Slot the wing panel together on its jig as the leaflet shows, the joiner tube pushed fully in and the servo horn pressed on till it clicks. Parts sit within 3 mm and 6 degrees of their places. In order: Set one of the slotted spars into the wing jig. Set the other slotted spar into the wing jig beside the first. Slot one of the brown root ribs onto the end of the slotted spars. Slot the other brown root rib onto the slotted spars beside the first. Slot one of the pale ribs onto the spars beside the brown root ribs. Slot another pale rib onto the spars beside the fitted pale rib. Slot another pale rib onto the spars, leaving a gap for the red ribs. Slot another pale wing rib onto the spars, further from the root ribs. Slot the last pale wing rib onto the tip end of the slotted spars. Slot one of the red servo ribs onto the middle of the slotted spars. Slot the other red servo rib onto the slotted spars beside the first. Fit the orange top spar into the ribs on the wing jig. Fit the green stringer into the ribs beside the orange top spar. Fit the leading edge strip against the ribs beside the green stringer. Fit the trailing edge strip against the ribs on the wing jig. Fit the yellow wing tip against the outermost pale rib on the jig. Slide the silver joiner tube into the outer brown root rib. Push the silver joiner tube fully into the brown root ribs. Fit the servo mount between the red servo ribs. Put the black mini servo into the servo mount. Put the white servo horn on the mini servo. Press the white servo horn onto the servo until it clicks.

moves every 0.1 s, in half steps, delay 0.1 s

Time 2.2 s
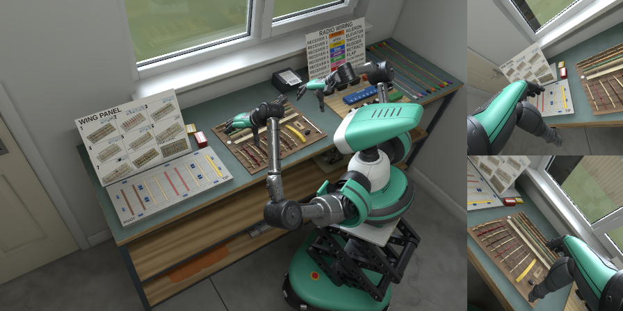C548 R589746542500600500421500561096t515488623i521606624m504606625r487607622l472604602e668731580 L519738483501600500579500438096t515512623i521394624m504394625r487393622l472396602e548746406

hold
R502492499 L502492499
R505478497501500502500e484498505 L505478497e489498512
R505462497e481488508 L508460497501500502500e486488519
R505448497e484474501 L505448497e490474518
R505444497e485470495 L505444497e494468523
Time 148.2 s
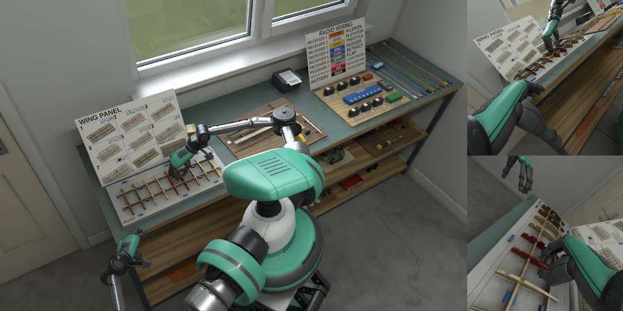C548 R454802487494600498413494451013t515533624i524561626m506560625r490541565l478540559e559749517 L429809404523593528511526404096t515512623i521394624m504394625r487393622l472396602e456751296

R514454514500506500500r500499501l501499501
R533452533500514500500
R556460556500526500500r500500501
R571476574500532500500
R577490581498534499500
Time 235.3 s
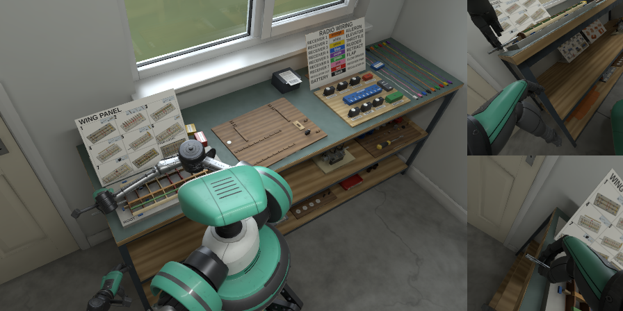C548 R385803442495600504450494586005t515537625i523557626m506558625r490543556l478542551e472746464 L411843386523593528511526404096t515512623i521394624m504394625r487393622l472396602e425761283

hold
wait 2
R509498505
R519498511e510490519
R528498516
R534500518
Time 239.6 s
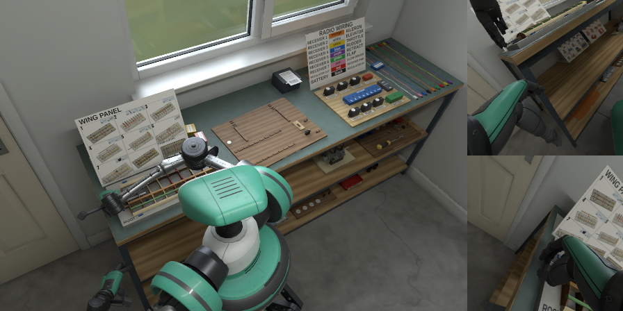C548 R391803441495600504450494586017t515531625i524563626m506562625r490540566l479539560e475745468 L411843386523593528511526404096t515512623i521394624m504394625r487393622l472396602e425761283

R516498508
R509498505
hold
hold
hold
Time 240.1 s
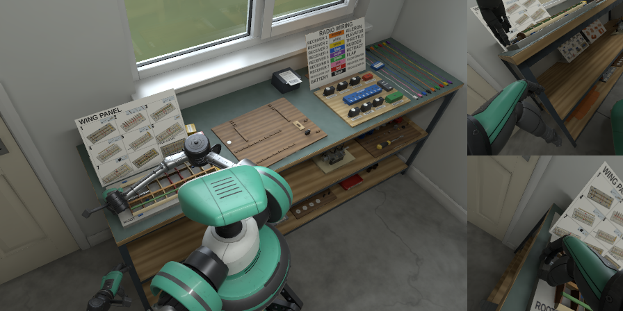C548 R394803442496600504450494586017t515531625i524563626m506562625r490540566l479539560e476745470 L411843386523593528511526404096t515512623i521394624m504394625r487393622l472396602e425761283

hold
R495480496 L496476499
R493456495 L491450495
R511436506 L486422493
R540434520 L484408490
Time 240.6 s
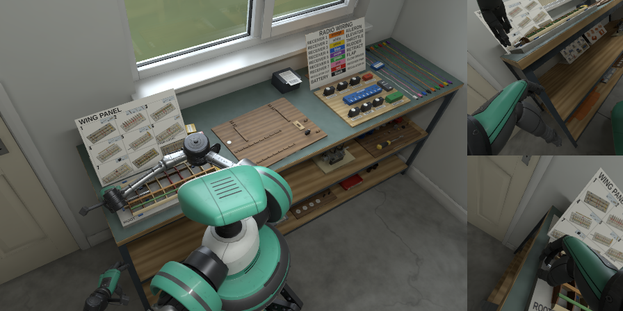C548 R393797442496600504450494586017t515531625i524563626m506562625r490540566l479539560e476743469 L410836385523593528511526404096t515512623i521394624m504394625r487393622l472396602e425758282

R569454539e554470557 L482398491
R586480549 L480402495
R586498551 L471418511
R576500544 L464442523
R555502532 L466466524
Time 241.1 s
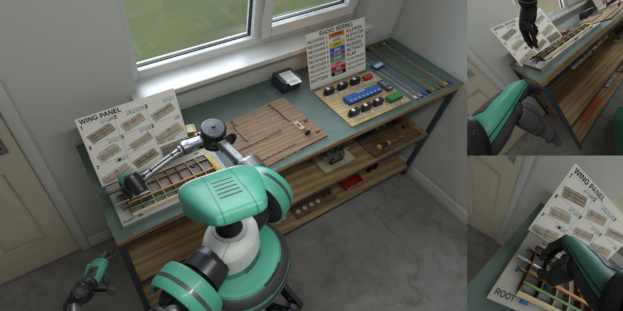C548 R413789454495600504450494586017t515531625i524563626m506562625r490540566l479539560e493738486 L403811385523594527511525404096t515512623i521394624m504394625r487393622l472396602e428748278

R532500518 L479482518
R514500507 L490494509
hold
hold
hold
B499497500
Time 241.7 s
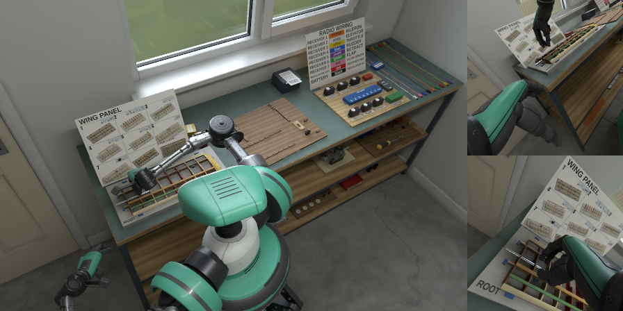C548 R417789457495600504450494586017t515531625i524563626m506562625r490540566l479539560e497738489 L400809388523593527511525404096t515512623i521394624m504394625r487393622l472396602e426750280

B495489500
L502498501 B489478500
Ri500499500 B483468499
B480461499
B478457499
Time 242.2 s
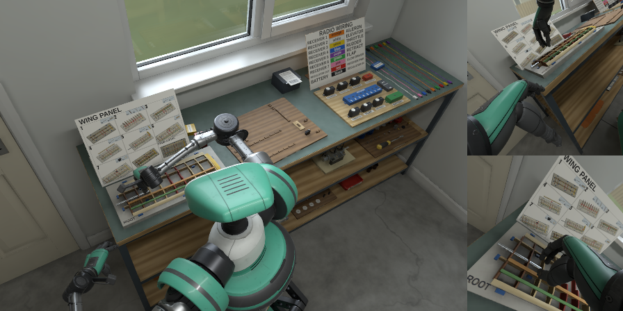C548 R424790461496600505450494586016t515531625i524563626m506562625r490540566l479539560e504738493 L407810392523593528511526404096t515512623i521394624m504394625r487393622l472396602e434750284

B478457499
B480461499
B484468499
B489478499
B495489500
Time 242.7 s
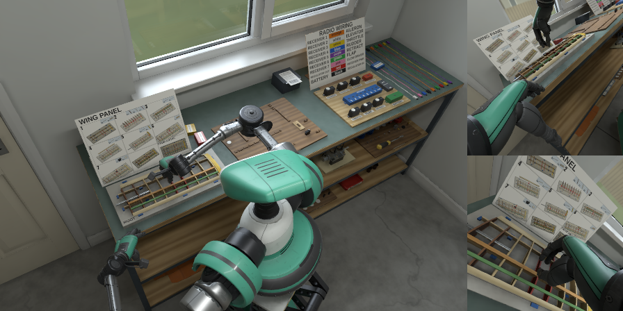C548 R446789473495600504450494587016t515531625i524562626m506562625r490540566l479539560e525738505 L429809405523594527510525404096t515512623i521394624m504394625r487393622l472396602e454750296

hold
hold
hold
hold
hold
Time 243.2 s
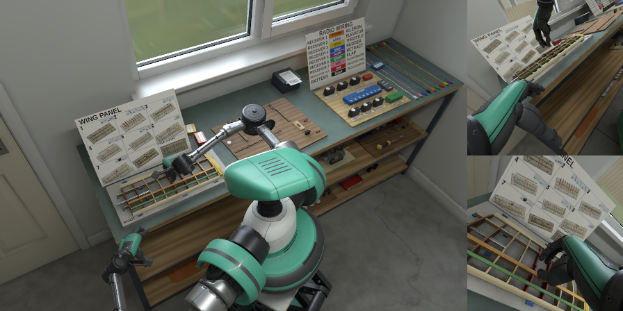C548 R447790474496600505450494586016t515531625i524562626m506562625r490540566l479539560e528738506 L430809406523593527511526404096t515512623i521394624m504394625r487393622l472396602e456750298

hold
hold
hold
hold
hold
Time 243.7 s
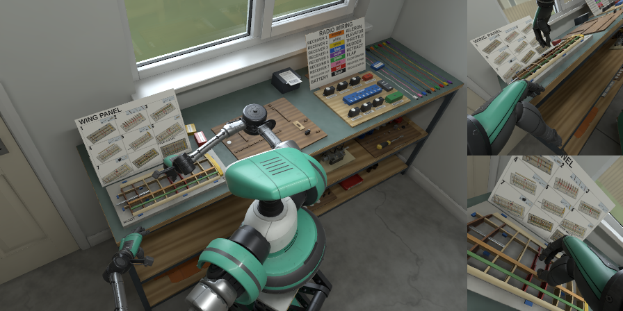C548 R448790475496600504450494586016t515531625i524562626m506562625r490540566l479539560e528738507 L431809406523593527510526404096t515512623i521394624m504394625r487393622l472396602e456750298

R522500516500506500500
R546500533500514500500
R571500552498522499500
R585500561498526499500e574498530
R592502566498526499500
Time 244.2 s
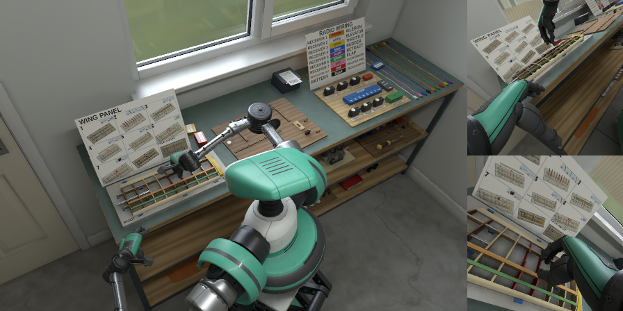C548 R458790483496600504460495592016t515531625i524562626m506562625r490540566l479539560e539739512 L431809406523593527510526404096t515512623i521394624m504394625r487393622l472396602e456750298

R592502566498528499500
R591502568499528497500
R589500567501528498500
R589502567501528498500e589502506
R592502566499528497500i500501500m500501500e593500500
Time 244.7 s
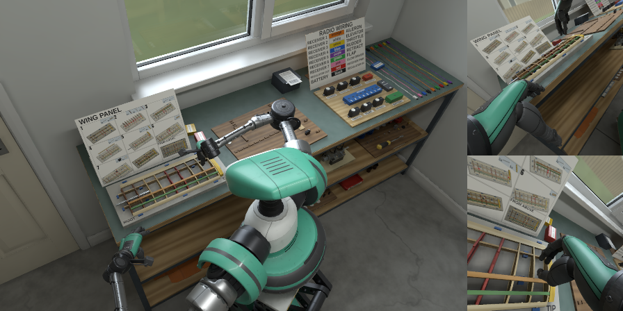C548 R479790499497600504482495598016t515531625i524562626m506562625r490540566l479539560e558741517 L431809406523593527510526404096t515512623i521394624m504394625r487393622l472396602e456750298

R592500566498528499500e597504494
R592502564498528499500t500499500e596508487
R592500564499528497500
R593502562499528497500i500501500m500501500
R592500564500528500500
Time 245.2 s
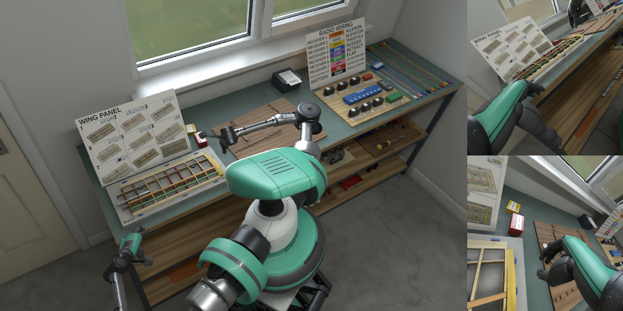C548 R503791517498600503507497600018t515531625i524563626m506563625r490540566l479539560e583742515 L431809406523593527510526404096t515512623i521394624m504394625r487393622l472396602e456750298

R593500562500528500500t500498500i500502500m500502500
R594502560500528500500
R595500561500528500500
R595500561501526498500t500499500i500501500m500501500e561510460
R596500559499526497500t500498500i500502500m500502500e554512461
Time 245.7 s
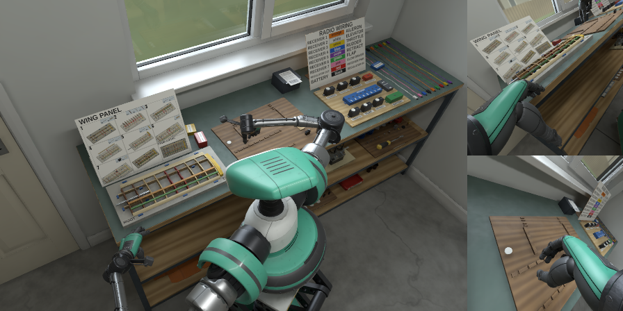C548 R526791534498600502532498595022t515529625i524565626m506565625r490540566l479539560e605743506 L431809406523593527510526404096t515512623i521394624m504394625r487393622l472396602e456750298

R595502556498528499500i500502500m500502500e547514461
R596500559500528500500
R599502557500528500500t501497500i500503500m500502500
R597500557500528500500t501498500i500502500
R595500556500528500500t500497500i500503500m500503500
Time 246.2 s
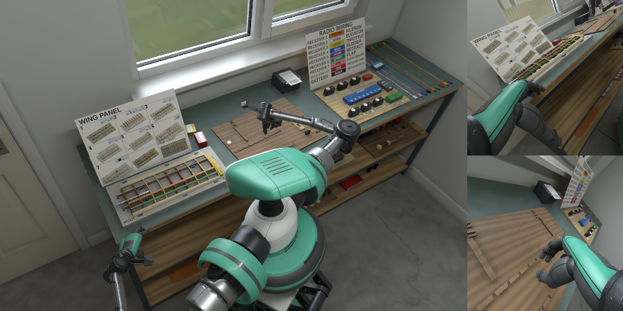C548 R554791552499600501556500583027t515526625i524568626m506568625r490540566l479539560e619746495 L431809406523593527510526404096t515512623i521394624m504394625r487393622l472396602e456750298

R597502555500528500500t500499500i500501500m500502500e518506479
R597502555500528500500t500497500i500503500m500503500e515508482
R597502557500528500500t500498500i500501500m500501500e508504490
R594508554500526500500t500497500i500503500m500503500e504500495
R586512551500524500500i500501500m500501500
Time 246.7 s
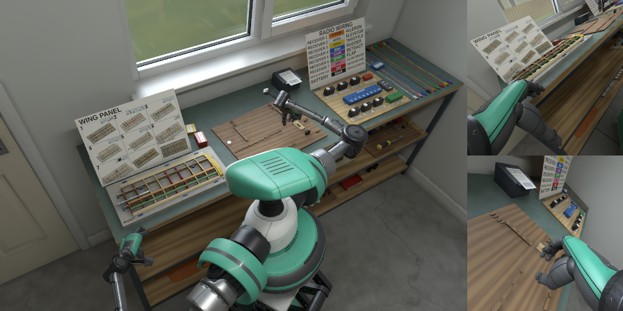C548 R576792566498600500574501568033t515523625i524571626m506571625r490540566l479539560e622747491 L431809406523593527510526404096t515512623i521394624m504394625r487393622l472396602e456750298

R563520537501518498500t500498500i500502500m500502500
R537524521501512498500
R516520510
R505514504
hold
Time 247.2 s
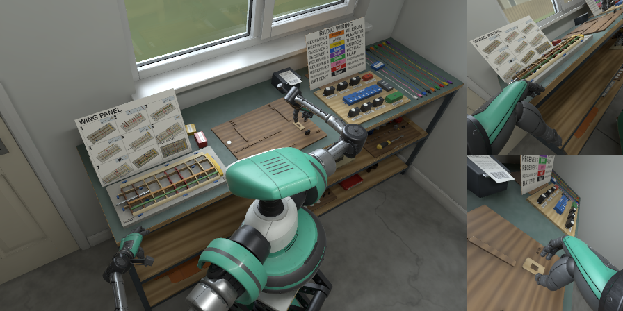C548 R590797575499600500583501556038t515521625i524573626m506573625r490540566l479539560e622746492 L431809406523593527510526404096t515512623i521394624m504394625r487393622l472396602e456750298

R500502500
hold
hold
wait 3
R501520498502502501500
R501538498
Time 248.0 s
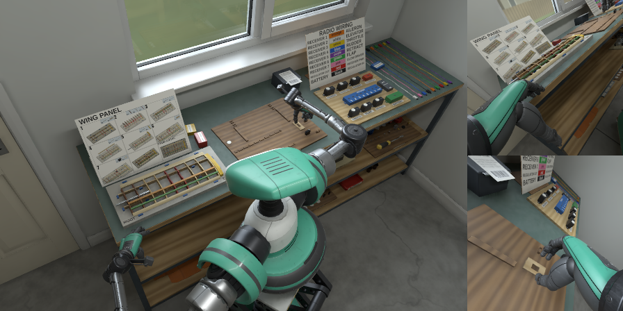C548 R590798575499600500582501557038t515521625i524573626m506573625r490540566l479539560e622746492 L431809406523593527510526404096t515512623i521394624m504394625r487393622l472396602e456750298

R500540500
R500530500
R500516500
hold
R500500500
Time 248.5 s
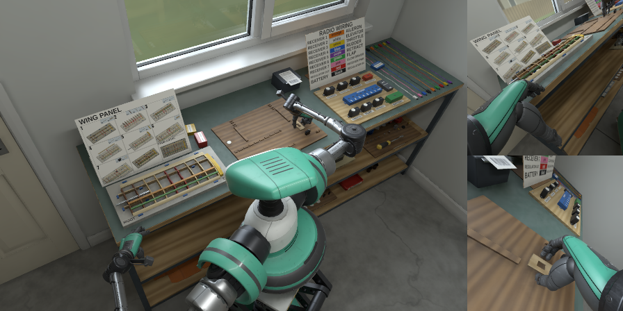C548 R590806575499600501583501556038t515521625i524573626m506573625r490540566l479539560e622746492 L431809406523593527510526404096t515512623i521394624m504394625r487393622l472396602e456750298

Rt500504500i500496500m500497500
Rt500506500i500493500m500495500
Rt500506500
Rt500506500i500493500m500495500
Rt500501500i500498500m500495500
Ri500498499m500498500
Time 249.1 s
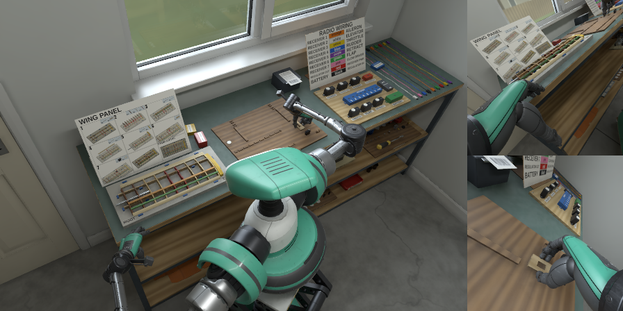C548 R590806575499600501583501556027t515525625i524567626m506567626r490540566l479539560e622746492 L431809406523593527510526404096t515512623i521394624m504394625r487393622l472396602e456750298

Rt501507498i499495498m500498499r500500499l500500499
Rt501514496i499493498m500497498r500500497l501500497
Rt502517495i499492498m500495497
Rt501509498i500495499m500498499r500500497
Rt500503500r500500497l500500498
Rt500503500m500499500
